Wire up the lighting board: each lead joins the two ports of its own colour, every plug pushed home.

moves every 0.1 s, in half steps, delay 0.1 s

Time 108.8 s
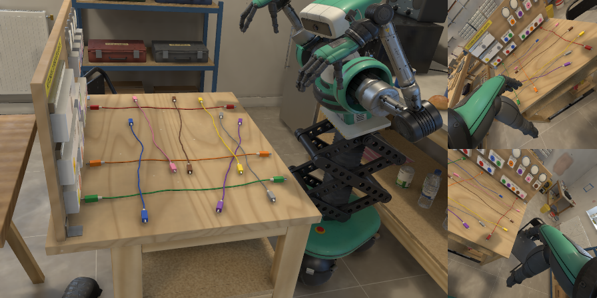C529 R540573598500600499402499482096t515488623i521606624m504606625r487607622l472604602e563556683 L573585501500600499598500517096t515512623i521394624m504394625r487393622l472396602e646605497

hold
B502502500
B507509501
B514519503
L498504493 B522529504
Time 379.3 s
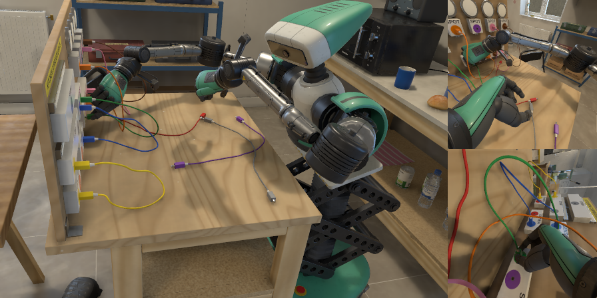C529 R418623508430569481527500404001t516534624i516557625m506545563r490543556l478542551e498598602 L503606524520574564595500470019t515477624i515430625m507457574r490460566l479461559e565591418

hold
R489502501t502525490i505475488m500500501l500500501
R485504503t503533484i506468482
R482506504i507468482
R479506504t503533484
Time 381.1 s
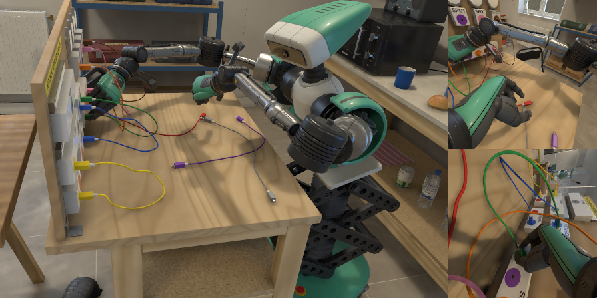C529 R417623508430569481526500404004t516534624i516561626m506545563r490543556l478542551e497598602 L500615537520574564595500470019t515477624i515430625m507457574r490460566l479461559e554589425

R549466541t499491501i499509499l500499503 L491556544
R568464543i499508499m500499508r500498507l501498506 L497544523
R585468538t500496501i500504500r500500504e534476574 L500530510
R594476532t500498500i500499500m500500506r500501503l500500503e538476572
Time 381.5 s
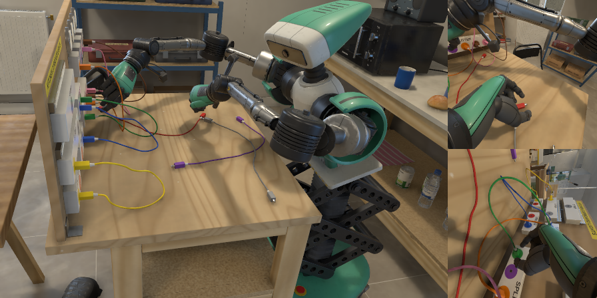C529 R426617515429568481526500403016t515526624i515570625m506544567r490542560l478540554e501595613 L498626547520574564595500470019t515477624i515430625m507457574r490460566l479461559e547589432

R595480528i500498500m500499503r500500502l500500502e538480565 L501504498
R578488520m500500502l500500502
R555490514m500500502
R528496506r500499501
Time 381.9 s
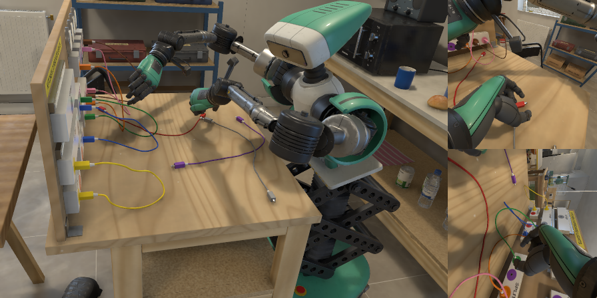C529 R444613521429568481526500403018t515524624i515570625m506543573r490541564l478539558e508591626 L498628547520574564595500470019t515477624i515430625m507457574r490460566l479461559e546590432

Rr500499501
hold
Rr500500501
Rr500500501
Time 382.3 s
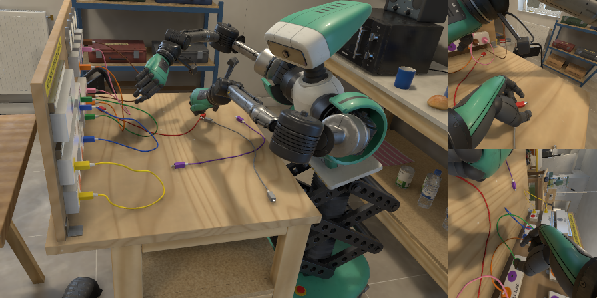C529 R447613522430568481526500404018t515524624i515570625m506543574r490540565l478539559e509591627 L498628547520574564596500470019t515477624i515430625m507457574r490460566l479461559e546590432

L492508501t500495500i500504500
L475524503
L470536502498498499500t500495500e483508515
L481534498t500496500i500504500
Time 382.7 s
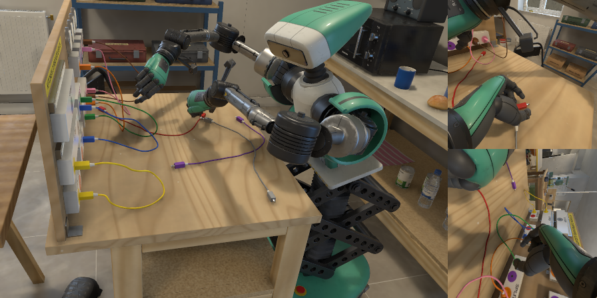C529 R447613522430568481526500404018t515524624i515570625m506543574r490540566l478539559e509591627 L495631548520574564595500470013t515473624i515433625m507457574r490460566l479461559e545591432

L493524492t500496500i500504500
R503498500 L497512490t500496500
L497504490t500496500i500504500
L496500492t499496500i500504500
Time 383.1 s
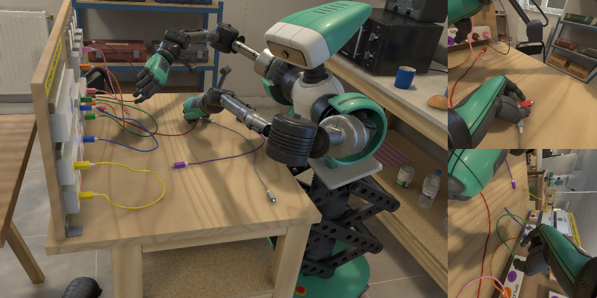C529 R447613522430568481526500404018t515524624i515570625m506543574r490540566l478539559e509591627 L493635546520574564596500471007t516469624i516437625m507457574r490460566l479461559e544593433

Lt499496500i500504500
L500500497t499495500i500504500
Lt499499500i501504500
Lt499496499i500504499
